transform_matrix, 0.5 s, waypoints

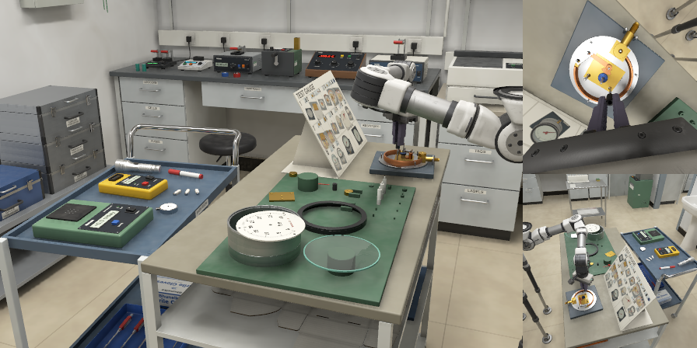R 559 -374 97, 0 0 -100, -76 65 0, 12. Base. Camera 341 1399 632, 34 -87 -35, -93 -36 -2
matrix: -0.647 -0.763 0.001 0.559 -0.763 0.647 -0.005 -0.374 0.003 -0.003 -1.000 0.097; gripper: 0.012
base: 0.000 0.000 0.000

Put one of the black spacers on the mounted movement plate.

matrix: -0.647 -0.762 0.001 0.558 -0.762 0.647 -0.004 -0.373 0.003 -0.003 -1.000 0.086; gripper: 0.000
